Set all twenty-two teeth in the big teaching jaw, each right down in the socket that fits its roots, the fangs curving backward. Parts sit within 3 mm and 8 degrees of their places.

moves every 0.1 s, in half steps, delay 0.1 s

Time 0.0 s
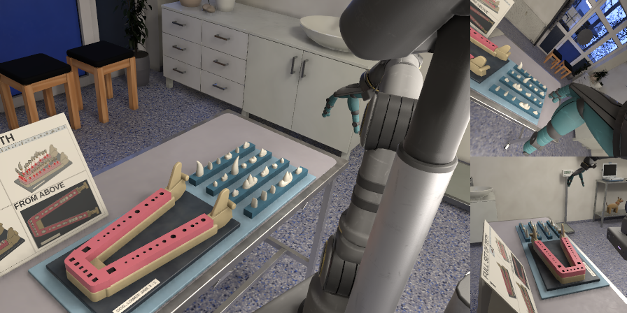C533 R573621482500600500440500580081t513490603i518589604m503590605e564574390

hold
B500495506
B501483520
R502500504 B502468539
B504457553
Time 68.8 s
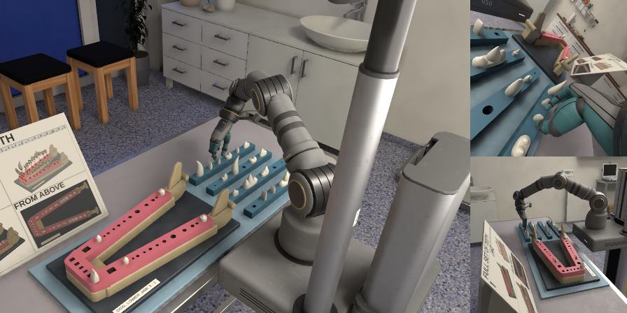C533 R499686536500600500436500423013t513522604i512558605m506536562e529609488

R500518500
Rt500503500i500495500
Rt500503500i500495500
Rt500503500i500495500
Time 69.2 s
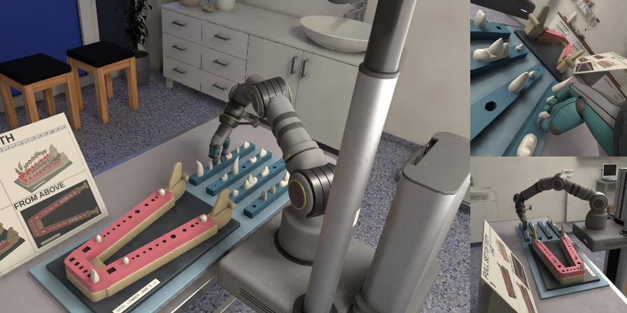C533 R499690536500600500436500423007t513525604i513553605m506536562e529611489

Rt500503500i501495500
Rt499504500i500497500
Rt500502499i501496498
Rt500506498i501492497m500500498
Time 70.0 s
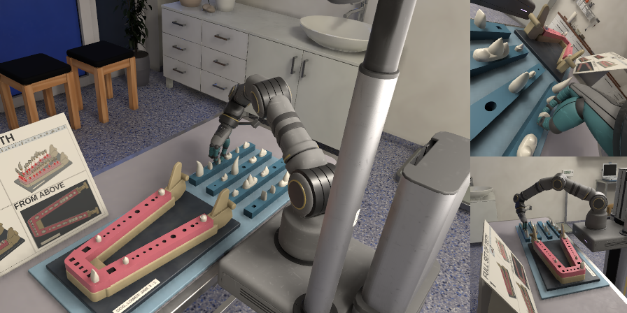C533 R499690536500600500436500423002t513528604i513548605m506536560e529611489

R500472500m500500498e495490492
R500442500
R498414496
R488390481
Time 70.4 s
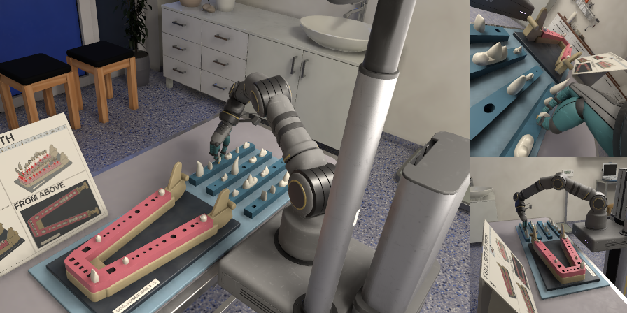C533 R499686536500600500436500423002t513528604i514549606m506536558e529609488

R475378457
R459380426
R444396400
R434418379
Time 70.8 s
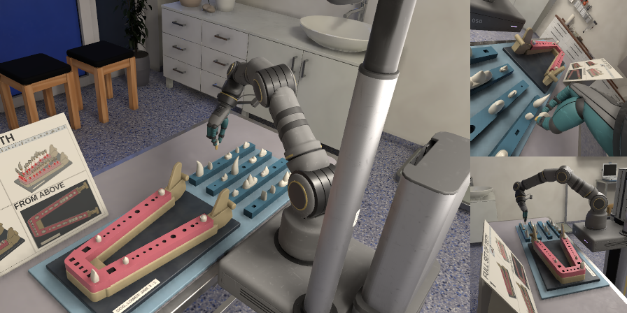C533 R496668531500600501436501423002t513528604i514548606m506536558e529598480

R427440367i500494498m500501499
R422456360t501506499
R420470358i501493498m500501498
R419480356t501507498
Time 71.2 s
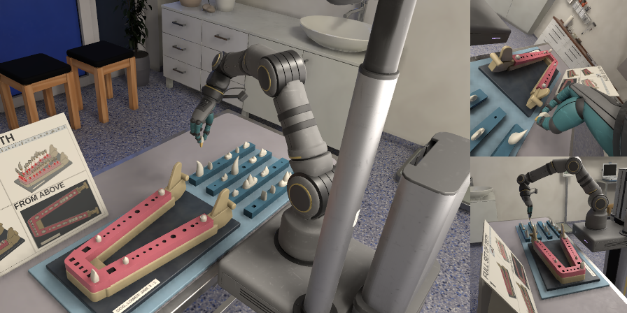C533 R484656510500600501436501423003t513527604i513548606m506537557e530585465

R419488356m500500498
R419494356
R419500356t501506499
R422506358t501506498
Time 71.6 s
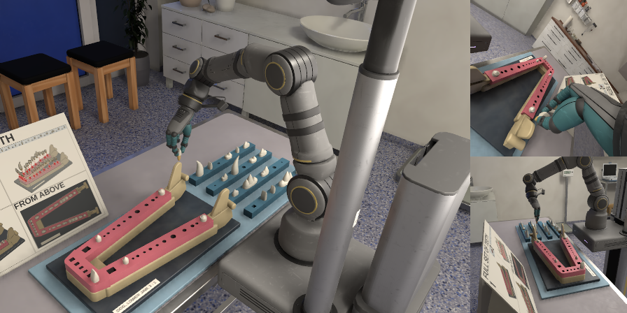C533 R471653486500600501436501423002t513528604i514548606m506537555e533579453

R422510358
R422514358
R420518358
R422522358498500502500e467506472
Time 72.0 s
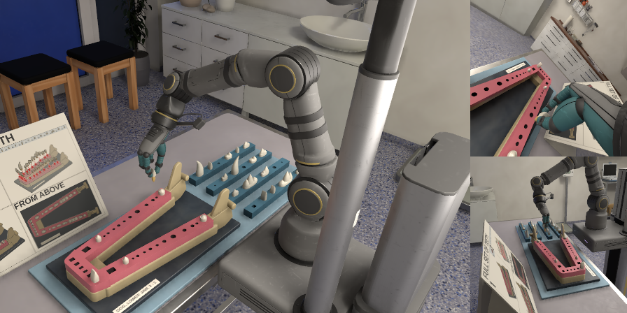C533 R457655463501600501436501423002t514528604i514548606m506537555e533577447

R422526358
R422530358
R422534360
R422540366
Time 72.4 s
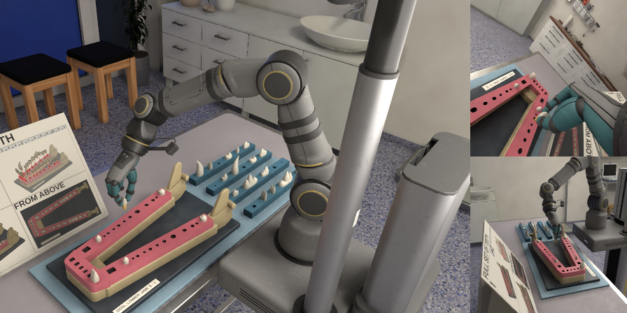C533 R444659439500600500436500423002t514528604i514548606m506537555e526579442

R427546371
R437548390
R455546419
R470536451
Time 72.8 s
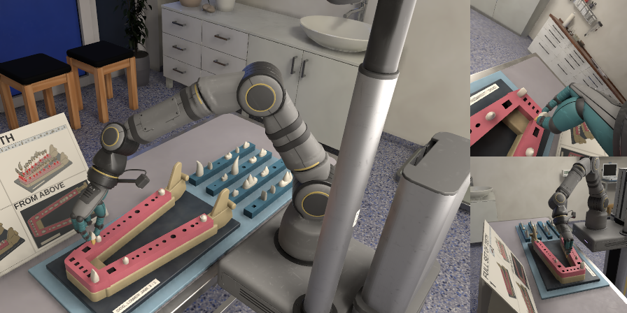C533 R432666417501600500436501423002t514528604i514548606m506537555e516584438

R485522477
Rt500505499i501494498
Rt500504499i500496498m500500501
hold
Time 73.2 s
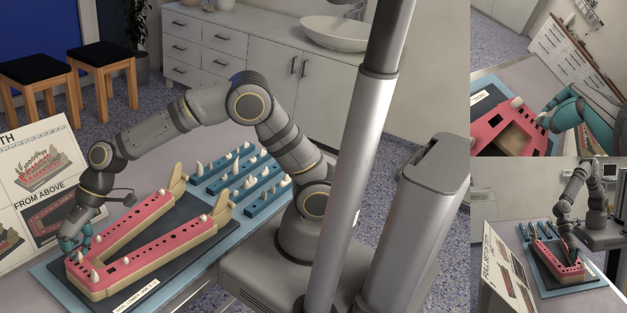C533 R428671411500600500436500423003t514528604i514548606m506537555e512587436

Ri500496499m500500502
hold
hold
R500498504
